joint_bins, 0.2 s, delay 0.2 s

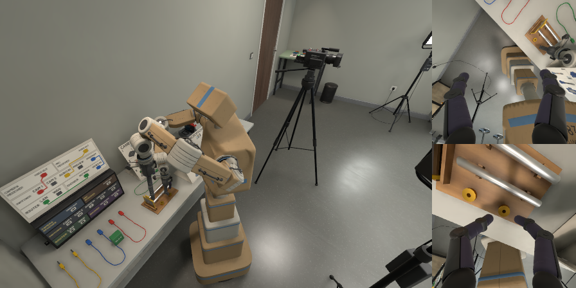R joints 88 -2 -127 88 -53 -1 -71, 338 -86 914, 0 0 -100, -31 -95 0, 38, tips 0 -28 146, 0 27 147. L joints 143 17 -113 93 -84 49 -112, 363 192 1312, 0 0 -100, 0 -100 0, 126, tips 0 75 146, 0 -74 147. Torso joints 654. Base. Camera 216 848 2033, -17 -76 -63, -98 22 0

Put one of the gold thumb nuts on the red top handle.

118 129 132 120 124 123 120 77 128 128 128 128 128 128 128 128 128 127 128 128 127 255 128 128 128 128 128 128 127 128 128 128
